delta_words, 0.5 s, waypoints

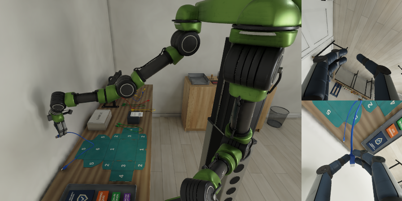R -526 610 763, -2 100 -8, 78 -3 -62, 6, tips 0 -12 145, 12 10 146, -12 13 147. L 139 657 202, -24 88 -41, 93 33 17, 22, tips 0 20 146, 12 -19 147, -12 -19 147. Base. Camera 1706, 0 46 89, 100 1 0

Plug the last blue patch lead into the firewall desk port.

R right 5 up 19 away 1 tipnear 2 cw 2 close 6t500514494i500490496m500488495 L up 1 close 1t500500500i500500500m500500500 B500500500
